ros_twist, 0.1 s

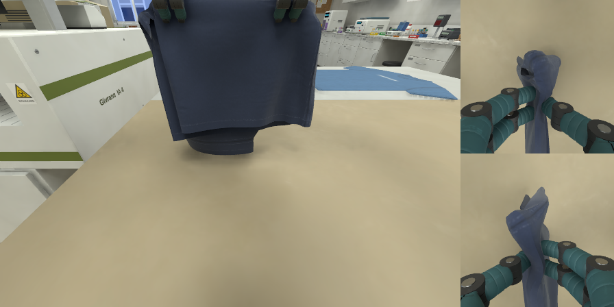R 546 -84 470, 0 0 -100, -100 -2 0, 5, tips 0 -12 145, 12 10 145, -12 9 146. L 541 86 470, 1 0 -100, 100 2 1, 2, tips 0 11 145, 12 -8 147, -12 -8 146. Base. Head 0 36. Camera 196 0 451, 81 0 -58, 0 -100 0

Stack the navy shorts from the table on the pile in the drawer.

right_twist: {linear: {x: -0.077, y: 0.001, z: 0.042}, angular: {x: 0.00, y: 0.00, z: 0.00}}
right_gripper: {position: 0.000}
right_thumb: {thumb_x: 0.000, thumb_y: 0.000, thumb_z: 0.000}
right_index: {index_x: 0.000, index_y: 0.000, index_z: 0.000}
right_middle: {middle_x: 0.000, middle_y: 0.000, middle_z: 0.000}
left_twist: {linear: {x: -0.065, y: 0.008, z: 0.039}, angular: {x: 0.00, y: 0.00, z: 0.00}}
left_gripper: {position: 0.000}
left_thumb: {thumb_x: 0.000, thumb_y: 0.000, thumb_z: 0.000}
left_index: {index_x: 0.000, index_y: 0.000, index_z: 0.000}
left_middle: {middle_x: 0.000, middle_y: 0.000, middle_z: 0.000}
cmd_vel: {linear: {x: 0.000, y: 0.000}, angular: {z: 0.00}}
head: {pan: 0.00, tilt: 0.00}
